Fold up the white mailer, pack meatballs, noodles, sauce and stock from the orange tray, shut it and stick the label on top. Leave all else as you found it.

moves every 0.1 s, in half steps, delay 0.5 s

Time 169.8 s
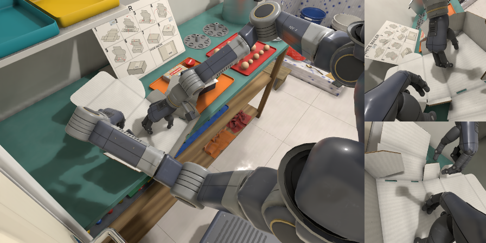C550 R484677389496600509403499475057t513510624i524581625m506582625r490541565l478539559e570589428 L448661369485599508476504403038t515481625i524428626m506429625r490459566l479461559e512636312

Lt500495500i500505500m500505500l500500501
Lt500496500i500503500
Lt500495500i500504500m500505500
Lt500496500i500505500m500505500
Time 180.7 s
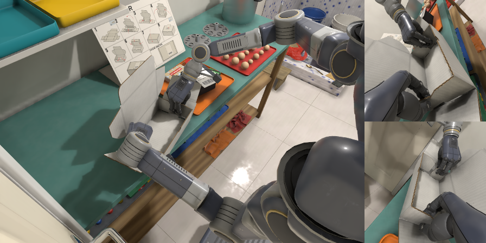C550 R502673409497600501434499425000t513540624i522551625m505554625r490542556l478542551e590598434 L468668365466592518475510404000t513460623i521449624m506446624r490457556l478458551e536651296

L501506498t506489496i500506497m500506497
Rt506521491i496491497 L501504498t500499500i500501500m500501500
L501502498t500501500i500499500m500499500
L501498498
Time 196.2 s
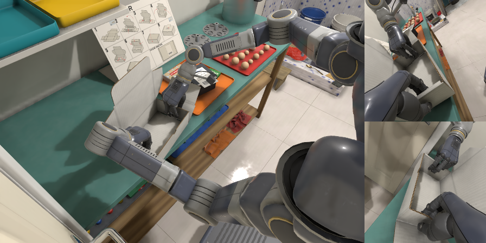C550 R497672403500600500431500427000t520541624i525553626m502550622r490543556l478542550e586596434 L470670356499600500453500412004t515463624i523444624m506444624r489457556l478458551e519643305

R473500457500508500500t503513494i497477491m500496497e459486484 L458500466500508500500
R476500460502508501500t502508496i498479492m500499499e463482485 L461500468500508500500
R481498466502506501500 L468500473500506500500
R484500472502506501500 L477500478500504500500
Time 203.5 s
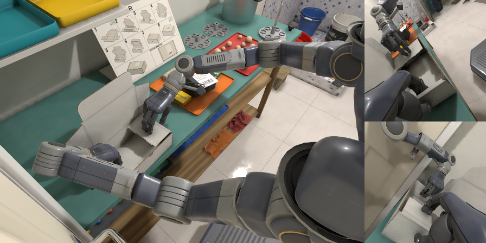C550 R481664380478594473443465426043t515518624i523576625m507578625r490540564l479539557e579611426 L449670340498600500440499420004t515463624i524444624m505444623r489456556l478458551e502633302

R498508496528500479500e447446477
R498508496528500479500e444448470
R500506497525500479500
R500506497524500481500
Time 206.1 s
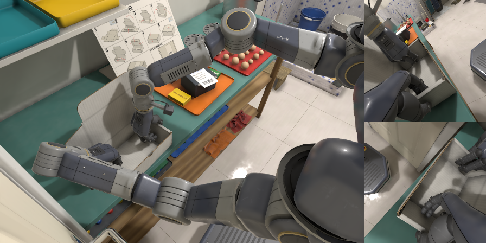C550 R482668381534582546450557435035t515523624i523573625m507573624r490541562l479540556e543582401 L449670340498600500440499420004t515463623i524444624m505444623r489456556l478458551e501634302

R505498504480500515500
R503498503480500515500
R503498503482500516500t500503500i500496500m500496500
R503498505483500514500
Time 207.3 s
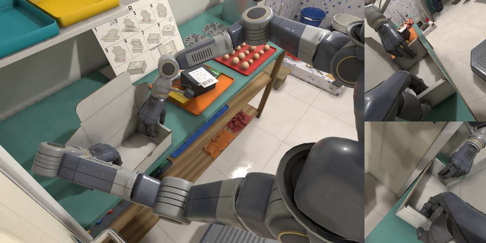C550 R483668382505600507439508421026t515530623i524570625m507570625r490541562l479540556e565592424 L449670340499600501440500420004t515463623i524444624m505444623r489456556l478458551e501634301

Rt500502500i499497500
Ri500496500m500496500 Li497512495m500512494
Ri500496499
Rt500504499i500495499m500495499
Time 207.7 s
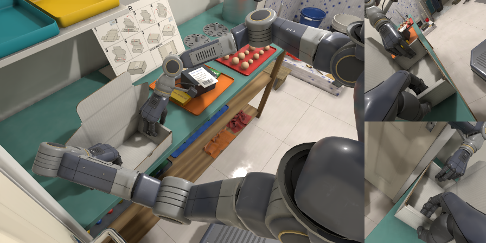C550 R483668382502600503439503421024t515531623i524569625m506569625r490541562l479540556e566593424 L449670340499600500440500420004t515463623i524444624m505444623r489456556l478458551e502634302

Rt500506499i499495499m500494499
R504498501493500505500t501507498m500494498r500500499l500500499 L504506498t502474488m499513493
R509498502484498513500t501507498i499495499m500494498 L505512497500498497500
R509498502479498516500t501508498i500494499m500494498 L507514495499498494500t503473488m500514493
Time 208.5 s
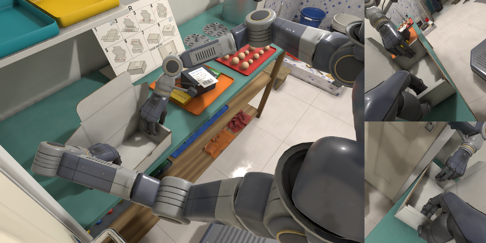C550 R483668382497600497439496421016t515534623i523565625m506565625r490541561l478540556e569596426 L449670340499600501440500420004t514462623i522444624m504444624r489457556l478458551e502634301

Rt502511496m499489496r500501499l501501499
Rt502513496i499490497r500500499
Rt502514495i498489497m500489495r500500499 Lm500514493
hold
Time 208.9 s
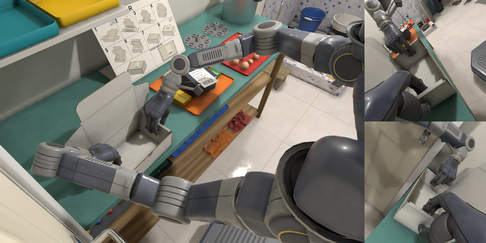C550 R484668382489598486440482422014t515536622i523565625m507565625r490541561l478540555e575603427 L449670340499600501440500420004t514463623i522444624m507444624r489456556l478458551e501633301

Rt502516494i498488496m499487494r500500499l500500499
hold
Rt503518493i499487496m499486494r500501498l500500499
Rt503517494i499488497m500487495
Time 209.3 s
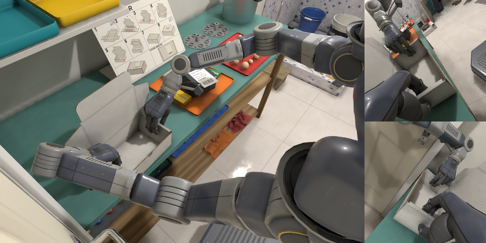C550 R483668382489598486440482422013t515536623i524564625m506564625r490542558l478541553e575603427 L449670340499600501440500420004t514463623i522444624m506444624r489456556l478458551e501633301

Rt501508498i499494499m500494498
Rt500501500i499500500m499500500r500499501
Rt500499500i499501500m499501500l500500501
Rt500498499i500502499m500502499
hold
Rt500498500
hold
Rt500498501i499500500m499500500
Rt500498500i500501500m500501500
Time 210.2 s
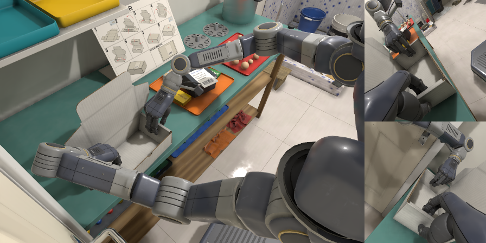C550 R484668383489598486440482422018t515534623i523568626m506568626r490542559l478541553e575603427 L449670340499600501440500420004t514463623i522444624m506444624r489456556l478458551e501633301

Rt500498500i500501500m500501500
Ri500501500
Rm500500499
Rt500494501i500503500m500503499r500500502l500500502
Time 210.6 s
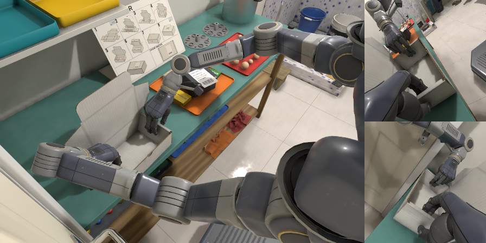C550 R483668383489598486440483422022t515532623i523569625m506569625r490542559l478541553e575603427 L449670340499600501440500420004t514463623i522444624m506444624r489456556l478458551e501633301

Rt500492501r500500504l500500503
Rt500493501l501498505
Rt500495501i500501499m500501500r499500503l501498503
Rt500495500i500503499m500502500l501499503
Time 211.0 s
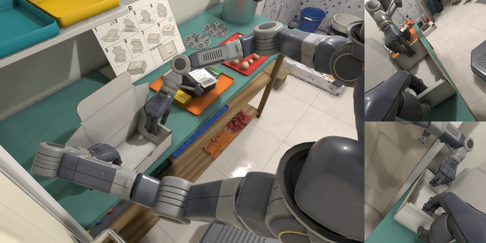C550 R484668383489598486440483422026t515530623i523572626m506572625r490542559l478541553e575603427 L449670340499600501440500420004t514463623i522444624m506444624r489456556l478458551e501633301

Rt501500500i500502499m500502500r500499503
R499500494508498494500t501506499i500498500m500498500l500500501
R496498489521498484500t501509499i500495500m500496500r500499500l500500499e457448493
R491498485529500477500r500500498l500500498e439432483
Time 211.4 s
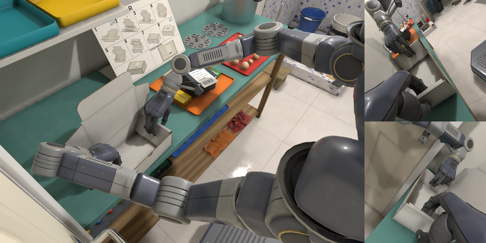C550 R484668383489598486440482422038t515522624i523575625m506575625r490541563l479539558e575603427 L449670340499600501440500420004t514463623i522444624m506444624r489456556l478458551e501633301

R490498487529500477500e435440472
R492498488529500477500t500502500i500498500m500498500l500501498e438446465
R492498488529500477500t500502500i500498500m500498500r500500499
R493500489527500480500t500504499i500498500m500498499
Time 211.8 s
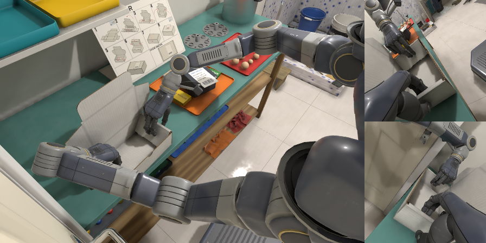C550 R483668382495600494440492421034t516526624i523575625m506575625r490540565l479539559e571598426 L449670340499600501440500420004t514463623i522444624m506444624r489456556l478458551e501633301

R497502495520500485500t500507499i500498500m500497500r500501499
R500502497513500490500t500508498i500498500m500497500r500501499l501500499
R501502498513500490500t500510498i500497500m500497500r500500499
R500502497513500490500t500510498i500496500m500496499r500500499
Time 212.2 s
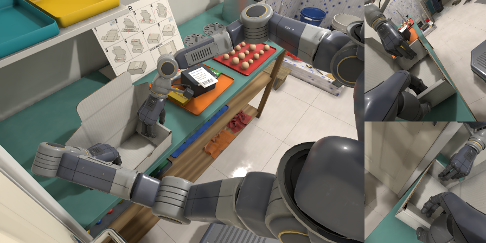C550 R482667381512598516441520422029t516528624i523572625m506572625r490540563l478540557e557586419 L449670340499600501440500420004t514463623i522444624m506444624r489456556l478458551e501633301

R500504497513500490500t501511497i500496499m500495498r500500499l500500499
R500504497513500490500t501512497i499495499m500495499r500500499
R500504497512500489500t501514496i499495499m500494499r500501499
R501506498512500489500t501516495r500501499l500500499
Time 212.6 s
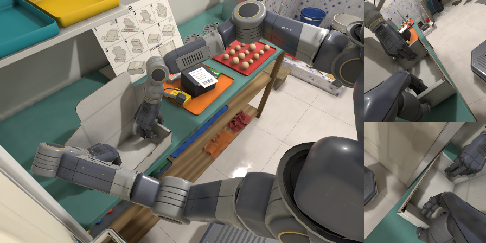C550 R482667381521593529443536426025t516530623i523570625m506571625r490541562l479540556e551582413 L449670340499600501440500420004t514463623i522444624m506444624r489456556l478458551e501633301

R503508500515500489500t501518494i499494499m500493499r500501499e475494464
R504508501516500487500t501520494r500500499l500501499e476496463
R504508501517500486500
R505508504509500492500
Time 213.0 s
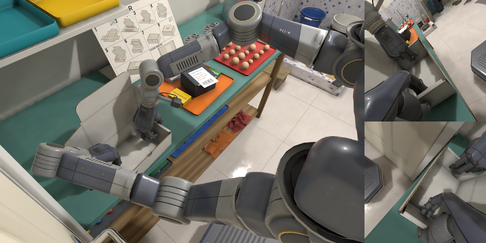C550 R482668381528589537446546429025t516529624i523568625m506570624r490541561l479540555e547582407 L449670340499600501440500420004t514463623i522444624m506444624r489456556l478458551e501633301

R508508506497500503500t502524492i499490498m500490498r499500499l500500499
R509506508490500510500
R509504508487500510500t502523492i499489497m500488497r500501498
R508504506484498510500i499488497m499486496
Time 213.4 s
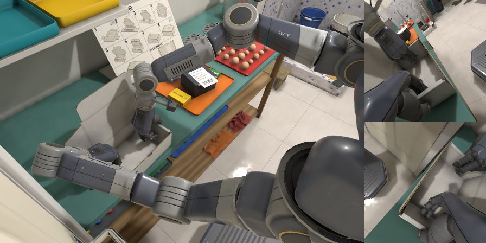C550 R482668381533584543449554433028t516527624i523569625m506570624r490542560l478541554e543581401 L449670340499600501440500420004t514463623i522444624m506444624r489456556l478458551e501633301

R506504505481498513500
R505502504480500515500t502522492i499489497m499487495l501501499e535510536
R505502504480500515500t502524492i499489497r500500499
R505502504480500515500t503524491m500488495
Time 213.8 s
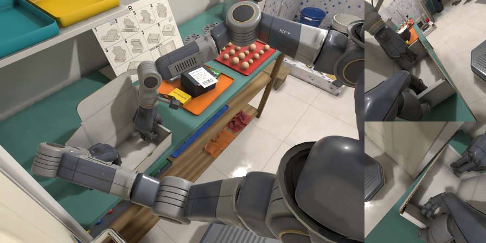C550 R483668381526590535445544429021t516532623i523567625m507570625r490542558l478541553e548581409 L449670340499600501440500420004t514463623i522444624m506444624r489456556l478458551e501633301

R506502502480500515500t503524490i498488496m500487495l500500499
R504504501480500515500
R504504501479500516500t502523491i498487496r499501499 Lt505473488i499511496m499514492
R504502501479500516500
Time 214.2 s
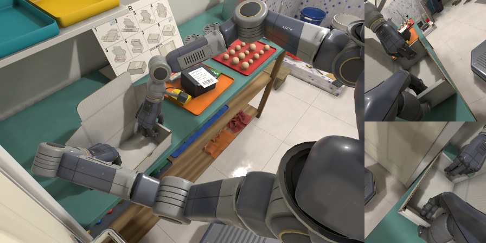C550 R483668382515597521442526423016t516534623i524564624m506565624r490543557l479542552e556584417 L449670340499600501440500420004t514463623i522444624m506444624r489456556l478458551e501633301

R503502503479500516500
R503504500484500513500 Lm503515492
R500504497
Rt503518492i498487495m499489495
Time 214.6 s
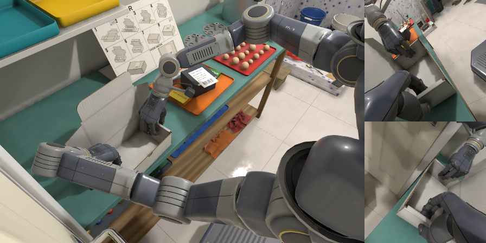C550 R483668382504600505439507421012t516537622i523563624m506563623r490543557l478542551e565591424 L449670340499600501440500420004t514463624i523444624m504444624r489456556l478458551e501633301

Lt504472488m504515491
hold
R498502496499500502500 Li498511495m501514492
R498500496492500506500t502516494i499491497 Lm496511494
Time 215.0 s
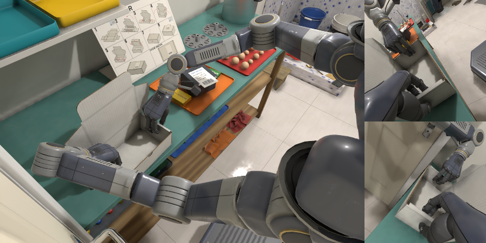C550 R484668383496600495439493421008t515540622i523562624m506562623r489543556l478542551e571597426 L449670340500600501440500420003t514463624i523445624m500445623r489456556l478458551e501633301

R500500497484500513500e527532504
R500502497485500511500 Lm497513493
Rm500492496
hold
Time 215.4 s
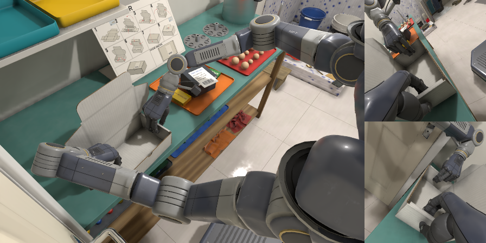C550 R484668383496600495439493421004t515541621i522560623m506560622r489543556l478542551e571598426 L449670340499600501440500420003t514463624i524445624m509445623r489457556l478458551e501633301

hold
R496508492512500492500t502512496i500493497m500493497
R495516491522500482500t501507498i500495498m500496498
R496520492520500485500t501503500i500497499m500497499
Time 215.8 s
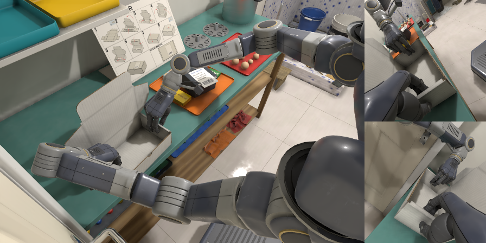C550 R484668383490599487440483422004t515541621i522560624m506560623r489543556l478542551e575602427 L449670340499600501440500420004t514463624i523445624m505444623r489457556l478458551e501633301

R498522493512500492500t501503500i500499500m499500500
R500520497t501505499i500497500m500498500
R501522498i500499500m500499501
R503526500m500500501
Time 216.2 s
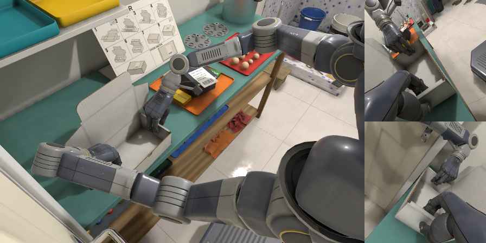C550 R484668383496600495440494421005t515540622i523559623m506559622r489543556l478542551e570598426 L449670340499600500440500420004t514463624i523445624m504444623r489457556l478458551e501633301

R503530500t501508498i500501501m500501501
R503534500t500507498
R504536501m500501501e494514492
R504536501t500508498i500501500r500500502
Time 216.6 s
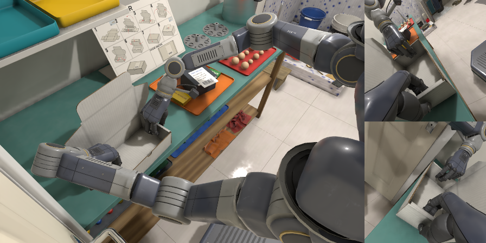C550 R483670382498600501439500420007t515537623i523558623m506558622r489544555l478542551e567596425 L449670340499600501440500420004t514463624i523444624m504444623r489456556l478458551e501633301

Rm500501500
R507526501t500508498
R507516501
R507508501
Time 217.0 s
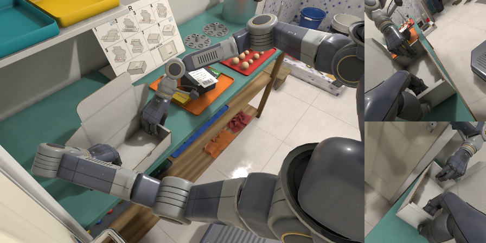C550 R483671382497600501440499420009t516535624i523559624m506559623r489543554l478542551e567596425 L449670339499600501440500420004t513463624i523444624m504444623r489457556l478458551e501633301

R506500499
Rt501508498i500499500m500499500
Rt501507498
R501502498
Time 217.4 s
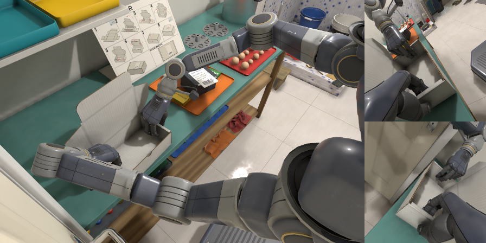C550 R483671382498600502440500420010t515535624i523560624m506560624r490543554l478542551e567595425 L449670339499600501440500420004t513463624i523444624m504444623r489456556l478458551e501633301

Rt501507498i500499500m500499500
R501502498t501509497i500498499 Lt505475489i498510496
R501496498t501510497m500498500 L504504498t504479492i498508497m501511494
R503492500 L504496498t504482493i498506497m501509495
R505492504i500498500m500498499 L506496502t504485495i499505498m501508496
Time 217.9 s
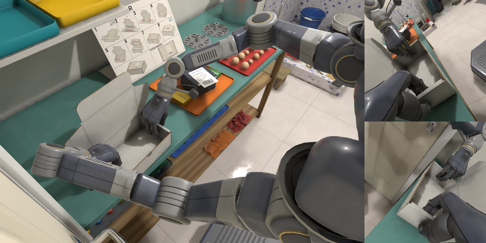C550 R483670382499600501440500420007t515537624i523559624m506560624r490544555l478542551e567595425 L449670339499600501440500420004t514463624i523444624m504444623r489456556l478458551e501633301

R508494509i500497500m500497499 L512496507t503486496m500507497
R516496518 L522498518500498500500t502488496i500504499m500506497
R521498528500498500500t501510497 L527498527500496500500t502488496
R525500536498496499500e518504510 L532500534500496500500t502489496m500506497
R528500541497496500500i499497499e525502513 L534500538500496500500m500505498
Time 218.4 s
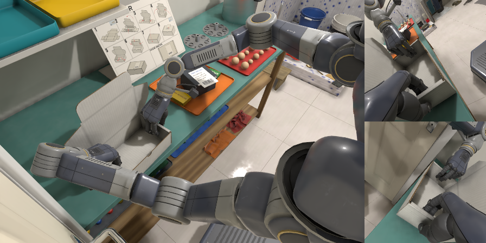C550 R483670383500600501440500420006t515538624i523559624m506559624r490544556l478542551e568595426 L449670339500600500440500420004t514463624i522444624m505444624r489457556l478458551e501633302

R530500545500496500500 L538498542500496500500t502489497
R530500548500494500500 L540498543500496500500t502490497i499503499
R532500547 L538500542502494501500
R530498543500496500500 L535500539
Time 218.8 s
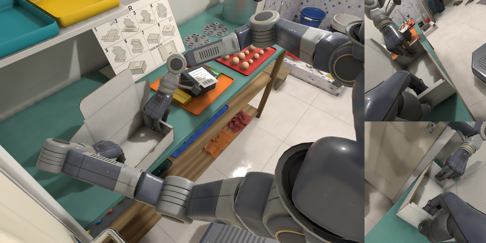C550 R487669388500600501441501420006t515538624i524558625m506559624r490543556l478542551e572595428 L453669344500600500442500419005t514464624i523443625m506444624r489457556l478458551e505635303

R526498537e515498507 L530498535501496498500
R521500531500498500500 L526500529
R513500521500498500500 L519500518500498500500
R507500511 L512500510
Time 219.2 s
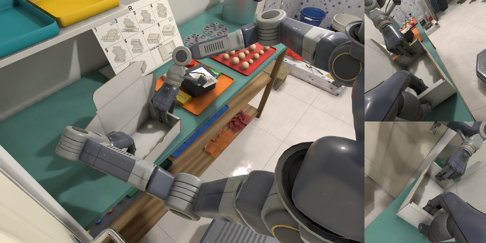C550 R493669398500600500444500417006t515538624i523558625m506559624r490543556l478542551e579596431 L461669354500600500445500417005t515464624i523443625m506444624r489457556l478458551e511638306

R505502504 L506504505
R503506500 L503508500
R500506497
hold
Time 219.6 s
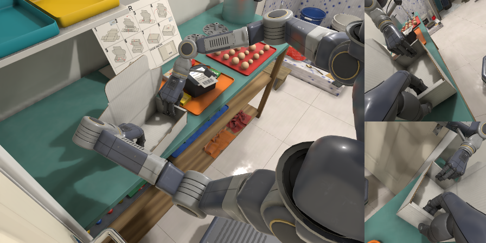C550 R498669407499600500445499416006t515538624i523558625m506559624r490543556l478542551e583596433 L467669361501600500447500415005t515464624i523443625m506444624r489457556l478458551e514639308

Rt502511496
hold
Rt502508497i500498499 Lt501493498i500502499m500503498
R501498496t500503500i500499500m500499500 L500502497t500497500i500501500m500501500
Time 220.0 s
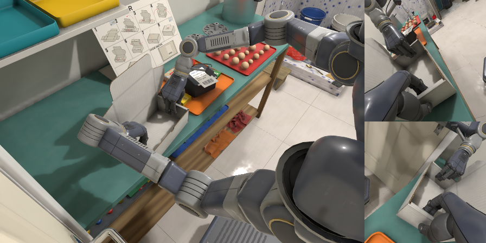C550 R498670408499600500446500416006t515538624i523558625m506559624r490543556l478541551e584597433 L468670362500600500447500415005t515464624i523443625m506444624r489457556l478458551e515640308

R501496496t500499500i500501500m500501500 L500500497t500501500i500499500m500499500
R501496498t500498500i500502500m500503500 Lt500502500i500498500m500498500
R501492498t500497500i500504500m500504500 L500494497t500503500i500496500m500497500
R501472498t500496500i500505500m500505500 L501472498t500504500i500495500m500496500
R503448500t500493500i500505501m500505501r500498503l500500503e499470507 L501448496500498500500t500506500i500494501m500493501r500502503l501502502
R506436502500506500500t500494500i500504501r500499503l500499503e510464510 L501438493501492498500i500495501m500494501r500501503l500501503
R509438502497512500500r500498506l501498506e520472511 L500440490503488500500i501496500m500496501r500502507l500501504
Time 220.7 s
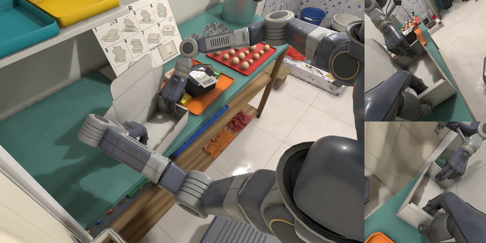C550 R498670408500600500446500416008t515536625i523559625m506559624r490543556l478541551e584597433 L468670362500600500447500415008t515466625i523443625m507443624r489457556l478458551e515640308

R507460501t500498500r500499504e517506504 L501462493503492500500
Rl500500503e509542495 Lm500499500r500500504
Rm500501500r500500502l500500502e502558488 L501500498498498499500r500500502l501502503
R498500499500502500500r500500502e500560484 Lr500500502l501502503
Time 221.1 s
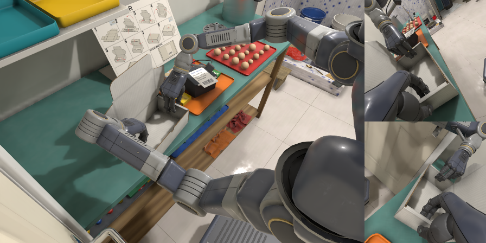C550 R498662408500600500445500416020t515530624i523565625m506565625r490542558l478541553e586591435 L467662362500600500448500414019t514471625i523436625m507436625r490458558l478459552e513638310

Rr500500502e500558482 Ll501501503
Rr500500502l501500501e495558478
Re492556475
R501500498e489552473
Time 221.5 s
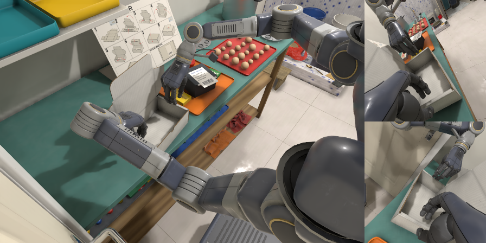C550 R499655408499600498441498419024t515527624i523566626m506566625r490541562l478540558e589597434 L468656361501600501453502412024t514473624i524433625m507434625r490459564l478460556e513638310

Rr500499501e486548470
Re483546468
Re481544466
Re480540465
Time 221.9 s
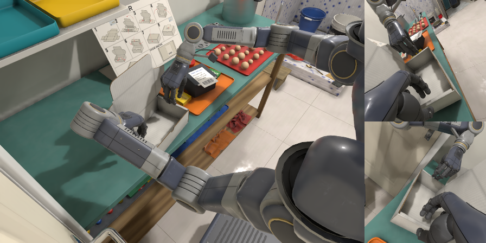C550 R499655409499600498441498420024t515527624i523566626m506567625r490541565l479539559e589610430 L468656361501600501453501412024t514473624i524433625m507434625r490459566l479461559e513638310

Rt500498500i500503500m500502500e479536462 Lt501503500i500498500m500497500
R511490506497512500500t500489500i500511500m500510500e495534468 L500490487503488500500t501511500i500489500m500489500
R523480516493526502500t500481500i500519500m500518500e520530482 L499480473504472498500t500519500i500482500m500482500
R533476522490534502500t500478500i500522500m500522500 L500478466504466498500
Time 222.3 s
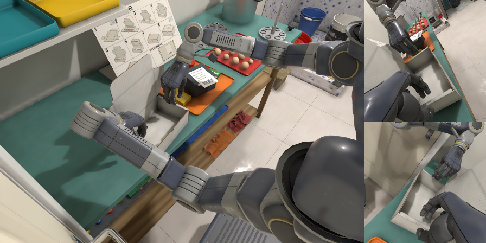C550 R499655409499600498441498420024t515527624i523566626m506567625r490540566l479539560e586621423 L468656361501600501453501412024t514473624i524433625m507434625r490459566l479461559e513638310

R537480525490536502500m500515500 L502482463503464497500i500492500
R535488526490534502500 L501484462504464495500
R534490528489534501500 L498486462505464497500
R533492529490534500500 L496488461504464498500
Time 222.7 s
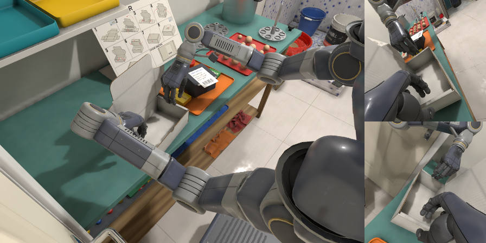C550 R500654410499600496435496424038t515521625i523573626m506574625r490540566l479539560e587629416 L467655359501600502459502409038t515480625i524426625m507426625r490459566l479461559e515639309

R530492533492534501500 L499488460503464497500
R526492534490534502500 L500488459504464495500
R524492537490534502500 L500490459505466497500
R519492539490534502500 L499490460504466498500
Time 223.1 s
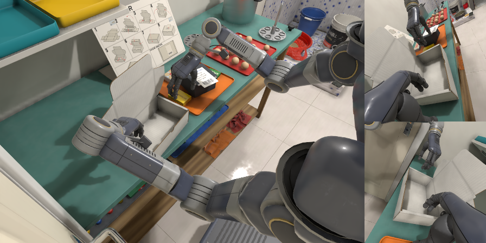C550 R508650416495599489417490445075t514502625i523592626m506592625r490540566l479539560e596635413 L467651351503600506486506401062t515492625i524415625m507415625r490459566l479461559e520644305

R517492540490536502500 L499490460503464497500e523510491
R514492540490536502500 L499490460504464495500e523508491
R511494540492534501500 L499492460503466497500e521510487
R508492543492534501500 L499492460504464498500e521510487
